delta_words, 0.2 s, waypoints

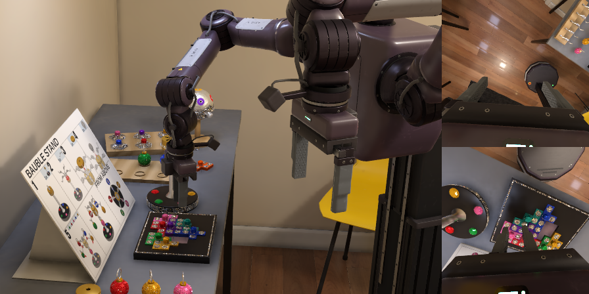R -86 819 1682, 0 100 0, 39 0 -92, 26. L 150 444 965, 0 100 0, -36 0 93, 110. Base. Camera 899, 1 37 93, 100 -2 0

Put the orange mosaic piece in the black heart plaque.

R right 43 up 1 away 45 ccw 16 L up 1 away 2 tipaway 0 B500500500
